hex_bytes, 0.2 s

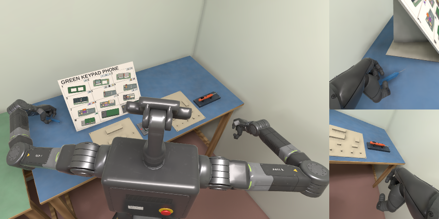R 472 941 707, -17 99 2, 9 0 100, 22, tips 17 21 106, 16 73 108, 6 44 74, -10 40 66, -21 39 60. L -568 1009 783, 18 98 -4, -23 0 -97, 8, tips 18 -30 106, 18 -64 108, 7 -43 72, -10 -41 62, -22 -39 57. Base. Camera 1015, 6 74 67, 100 -9 0

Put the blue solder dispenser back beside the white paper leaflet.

800800800800800800C5280080080080080080080080080080080080080080080081C7FE7A0800800800E8B8008008008008008008008008008018038127FD7FC80D800800800
